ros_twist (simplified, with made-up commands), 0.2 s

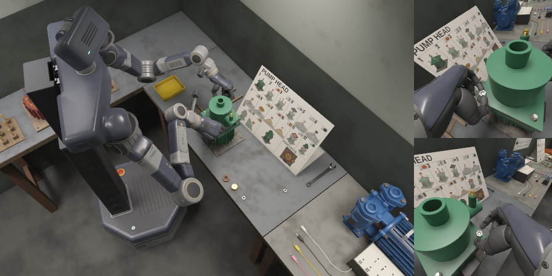R 451 -124 192, 39 32 -86, 67 -74 2, 13, tips 15 27 125, 15 67 126, 7 44 69, -10 40 62, -21 39 57. L 521 3 177, -17 -39 -91, -88 47 -4, 3, tips 18 -34 106, 18 -58 108, 6 -45 63, -10 -43 56, -22 -41 51. Base. Camera 186 -902 1466, 14 50 -86, 95 -31 -3

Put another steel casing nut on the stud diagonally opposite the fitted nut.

right_twist: {linear: {x: 0.000, y: 0.000, z: 0.000}, angular: {x: 0.00, y: 0.00, z: 0.00}}
right_gripper: {position: 0.013}
right_thumb: {thumb_x: 0.000, thumb_y: 0.000, thumb_z: 0.000}
right_index: {index_x: 0.000, index_y: 0.000, index_z: 0.000}
right_middle: {middle_x: 0.000, middle_y: 0.005, middle_z: 0.003}
right_ring: {ring_x: 0.000, ring_y: -0.001, ring_z: 0.007}
right_little: {little_x: -0.002, little_y: 0.000, little_z: 0.006}
left_twist: {linear: {x: 0.000, y: 0.000, z: 0.000}, angular: {x: 0.00, y: 0.00, z: 0.00}}
left_gripper: {position: 0.000}
left_thumb: {thumb_x: 0.000, thumb_y: -0.014, thumb_z: -0.009}
left_index: {index_x: 0.005, index_y: 0.005, index_z: -0.005}
left_middle: {middle_x: 0.000, middle_y: 0.000, middle_z: 0.000}
left_ring: {ring_x: 0.000, ring_y: 0.000, ring_z: 0.000}
left_little: {little_x: 0.000, little_y: 0.000, little_z: 0.000}
cmd_vel: {linear: {x: 0.000, y: 0.000}, angular: {z: 0.00}}
